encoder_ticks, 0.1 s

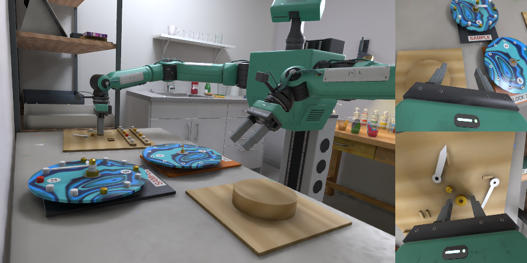R joints 90 45 -103 64 -84 77 -157, 721 -424 28, 0 1 -100, -8 -100 -1, 45. L joints 98 74 -104 139 51 -60 61, 508 269 139, 64 -17 -75, -26 -97 0, 70. Torso joints 558. Base. Camera 962 799 292, -51 -84 -19, -86 50 8
3072,2562,871,2777,1096,2929,258,45,3165,2894,870,3634,2630,1364,2745,70,558,0,0,2048

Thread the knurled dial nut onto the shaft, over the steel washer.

3069,2562,871,2776,1095,2925,258,45,3165,2894,870,3634,2630,1364,2745,70,558,0,0,2048
